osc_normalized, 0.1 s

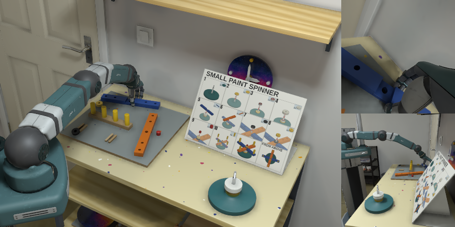R 495 654 30, -2 1 -100, 59 81 0, 36, tips 15 19 124, 21 68 125, 4 71 126. Camera 171 -995 1135, 23 78 -57, 96 -27 2

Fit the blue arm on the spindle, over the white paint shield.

[0.000, 0.000, 0.000, 0.000, 0.000, 0.000, 0.43, 0.000, 0.052, -0.010, 0.000, 0.000, 0.000, 0.000, -0.018, -0.006]
